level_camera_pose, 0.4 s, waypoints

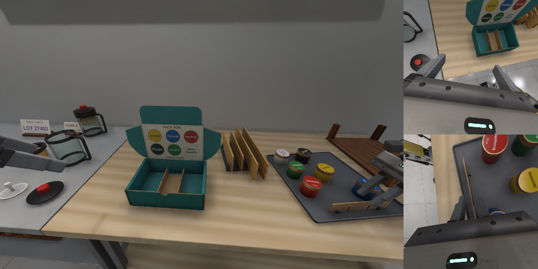R 464 354 278, -47 88 -4, -8 0 100, 24. L -312 180 233, 29 77 57, 89 0 -46, 110. Base. Camera 417, 0 49 87, 100 0 0
R616588319453588496492500600024 L422545308529577557589500454110 B500500500

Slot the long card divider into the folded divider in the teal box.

R616594319453588496492500600024
